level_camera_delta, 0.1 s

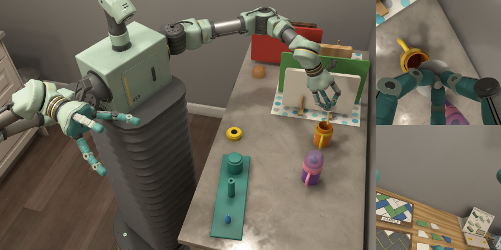R -233 662 616, 82 14 -56, -54 -12 -83, 142, tips 0 -82 147, 71 41 147, -71 41 147. L 430 1041 1090, 42 89 -16, 84 -45 -31, 9, tips 0 11 146, 12 -7 146, -10 -6 146. Base. Camera 1259, -6 71 70, 100 9 0

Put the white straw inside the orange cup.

R500500500 L500504499500500499491t501494497i491505495m507504496 B500500500
